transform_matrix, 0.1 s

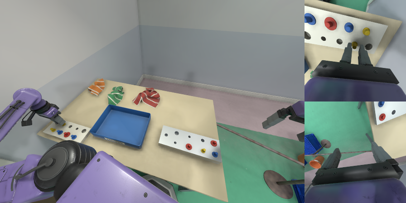R 498 -312 1039, 0 0 -100, 0 100 0, 94. L 139 674 855, 0 0 -100, -21 98 0, 23. Base. Head 28 48. Camera 120 37 1389, 59 31 -74, 47 -88 0
right matrix: -1.000 0.000 0.000 0.498 0.000 1.000 0.000 -0.312 0.000 0.000 -1.000 1.039; gripper: 0.094
left matrix: -0.977 -0.215 -0.004 0.139 -0.215 0.977 -0.003 0.674 0.005 -0.002 -1.000 0.855; gripper: 0.023
base: 0.000 0.000 0.000
head: 0.489 0.839

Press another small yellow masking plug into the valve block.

left matrix: -0.977 -0.214 -0.004 0.138 -0.214 0.977 -0.004 0.674 0.005 -0.003 -1.000 0.842
